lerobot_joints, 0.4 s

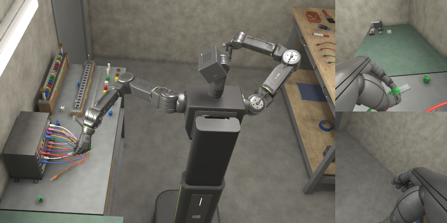R joints 127 44 -113 108 82 -69 65, 545 -159 354, 0 0 -100, 100 0 0, 81, tips 13 -10 103, 18 89 104, 3 90 105, -11 90 102, -24 88 86. L joints 72 39 107 114 -76 -39 51, -97 662 193, -17 57 -80, 97 23 -4, 2, tips 12 -28 104, 13 -49 105, 6 -38 53, -8 -36 47, -18 -35 43. Torso joints 813. Base. Camera -1159 343 1588, 70 -7 -71, -2 -100 8
{"right_j1.pos": 126.6, "right_j2.pos": 44.3, "right_j3.pos": -112.5, "right_j4.pos": 108.0, "right_j5.pos": 82.2, "right_j6.pos": -68.5, "right_j7.pos": 65.3, "right_grip.pos": 100, "right_thumb_x.pos": 12.5, "right_thumb_y.pos": -10.3, "right_thumb_z.pos": 103.3, "right_index_x.pos": 17.8, "right_index_y.pos": 89.0, "right_index_z.pos": 104.3, "right_middle_x.pos": 3.3, "right_middle_y.pos": 89.6, "right_middle_z.pos": 105.3, "right_ring_x.pos": -10.6, "right_ring_y.pos": 89.9, "right_ring_z.pos": 102.2, "right_little_x.pos": -23.7, "right_little_y.pos": 87.8, "right_little_z.pos": 85.8, "left_j1.pos": 72.1, "left_j2.pos": 38.8, "left_j3.pos": 106.7, "left_j4.pos": 114.4, "left_j5.pos": -76.3, "left_j6.pos": -39.3, "left_j7.pos": 51.0, "left_grip.pos": 3, "left_thumb_x.pos": 11.6, "left_thumb_y.pos": -28.3, "left_thumb_z.pos": 104.1, "left_index_x.pos": 13.3, "left_index_y.pos": -48.6, "left_index_z.pos": 105.3, "left_middle_x.pos": 5.6, "left_middle_y.pos": -38.0, "left_middle_z.pos": 52.9, "left_ring_x.pos": -8.4, "left_ring_y.pos": -36.2, "left_ring_z.pos": 46.9, "left_little_x.pos": -18.4, "left_little_y.pos": -35.2, "left_little_z.pos": 43.1, "t1.pos": 812.7, "forward.pos": 0.0, "left.pos": 0.0, "turn_left.pos": 0.0}

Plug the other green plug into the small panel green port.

{"right_j1.pos": 126.6, "right_j2.pos": 44.3, "right_j3.pos": -112.5, "right_j4.pos": 108.0, "right_j5.pos": 82.2, "right_j6.pos": -68.5, "right_j7.pos": 65.3, "right_grip.pos": 100, "right_thumb_x.pos": 12.5, "right_thumb_y.pos": -10.3, "right_thumb_z.pos": 103.3, "right_index_x.pos": 17.8, "right_index_y.pos": 89.0, "right_index_z.pos": 104.3, "right_middle_x.pos": 3.3, "right_middle_y.pos": 89.6, "right_middle_z.pos": 105.3, "right_ring_x.pos": -10.6, "right_ring_y.pos": 89.9, "right_ring_z.pos": 102.2, "right_little_x.pos": -23.7, "right_little_y.pos": 87.8, "right_little_z.pos": 85.8, "left_j1.pos": 68.5, "left_j2.pos": 40.1, "left_j3.pos": 105.7, "left_j4.pos": 111.1, "left_j5.pos": -55.6, "left_j6.pos": -45.3, "left_j7.pos": 25.9, "left_grip.pos": 0, "left_thumb_x.pos": 15.2, "left_thumb_y.pos": -50.2, "left_thumb_z.pos": 95.1, "left_index_x.pos": 17.6, "left_index_y.pos": -26.9, "left_index_z.pos": 95.3, "left_middle_x.pos": 5.6, "left_middle_y.pos": -38.1, "left_middle_z.pos": 52.8, "left_ring_x.pos": -8.4, "left_ring_y.pos": -36.3, "left_ring_z.pos": 46.5, "left_little_x.pos": -18.0, "left_little_y.pos": -34.8, "left_little_z.pos": 43.7, "t1.pos": 812.7, "forward.pos": 0.1, "left.pos": -0.1, "turn_left.pos": 0.0}
